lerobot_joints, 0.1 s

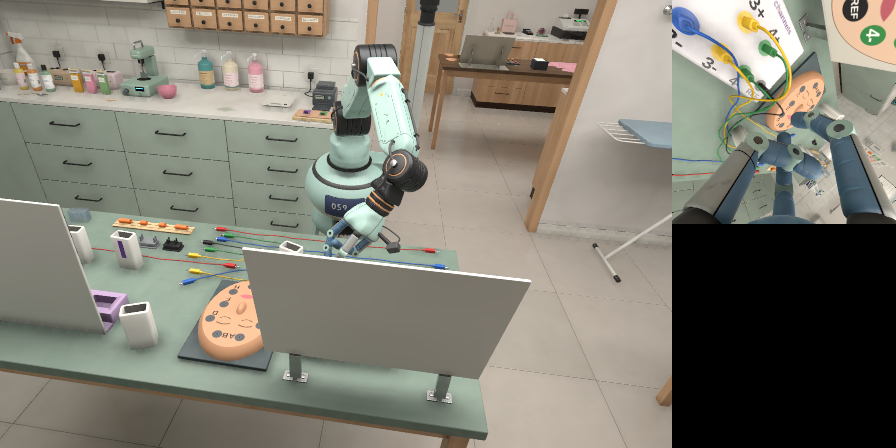R joints -16 39 75 -46 59 108, 637 26 180, 28 -53 -80, 27 -76 60, 27, tips 0 29 102, 15 9 146, -15 9 146. Torso joints 284. Base. Camera 1378 95 755, -84 -8 -54, -12 99 4
{"j1.pos": -15.6, "j2.pos": 38.6, "j3.pos": 75.2, "j4.pos": -45.7, "j5.pos": 59.2, "j6.pos": 108.4, "grip.pos": 19, "thumb_x.pos": 0.0, "thumb_y.pos": 28.6, "thumb_z.pos": 102.2, "index_x.pos": 15.2, "index_y.pos": 8.8, "index_z.pos": 146.2, "middle_x.pos": -15.2, "middle_y.pos": 8.8, "middle_z.pos": 146.4, "t1.pos": 284.4, "forward.pos": 0.0, "left.pos": 0.0, "turn_left.pos": 0.0}

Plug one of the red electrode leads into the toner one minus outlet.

{"j1.pos": -6.7, "j2.pos": 31.8, "j3.pos": 80.4, "j4.pos": -30.8, "j5.pos": 54.2, "j6.pos": 95.9, "grip.pos": 19, "thumb_x.pos": 0.0, "thumb_y.pos": 28.5, "thumb_z.pos": 102.1, "index_x.pos": 15.4, "index_y.pos": 8.8, "index_z.pos": 146.2, "middle_x.pos": -15.7, "middle_y.pos": 8.5, "middle_z.pos": 146.3, "t1.pos": 284.3, "forward.pos": 0.0, "left.pos": 0.1, "turn_left.pos": 0.0}
